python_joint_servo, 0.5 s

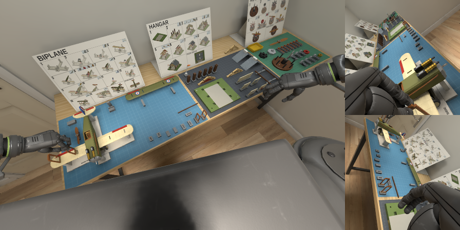R joints 72 114 -81 112 129 -66 -72, 301 -449 1045, 0 0 -100, 50 87 0, 50, tips 13 8 104, 20 70 105, 5 70 105, -8 34 55, -18 33 50. L joints 52 103 -82 119 128 -42 -77, 315 364 942, -1 -5 -100, -41 91 -4, 0, tips 12 -32 105, 20 -43 106, 5 -46 105, -9 -35 47, -18 -35 43. Torso joints 773. Base. Head -12 62. Camera 114 -14 1425, 46 -10 -88, -22 -98 0
right.servo_j([1.264, 1.994, -1.414, 1.963, 2.254, -1.149, -1.256])
right.gripper.move(0.050)
right.move_thumb(0.013, 0.008, 0.104)
right.move_index(0.020, 0.070, 0.105)
right.move_middle(0.005, 0.070, 0.105)
right.move_ring(-0.008, 0.034, 0.055)
right.move_little(-0.018, 0.033, 0.050)
left.servo_j([0.900, 1.799, -1.429, 2.069, 2.239, -0.739, -1.340])
left.gripper.move(0.000)
left.move_thumb(0.012, -0.032, 0.105)
left.move_index(0.020, -0.043, 0.106)
left.move_middle(0.005, -0.046, 0.105)
left.move_ring(-0.009, -0.035, 0.047)
left.move_little(-0.018, -0.035, 0.043)
torso.move(0.773)
base.move(0.000, 0.000, 0.000)
head.move(-0.217, 1.078)

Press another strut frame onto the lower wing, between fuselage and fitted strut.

right.move_index(0.019, 0.071, 0.105)
left.servo_j([0.912, 1.786, -1.449, 2.039, 2.297, -0.761, -1.413])
left.move_thumb(0.015, -0.045, 0.100)
left.move_index(0.019, -0.039, 0.103)
left.move_middle(0.005, -0.041, 0.102)
left.move_ring(-0.009, -0.036, 0.046)
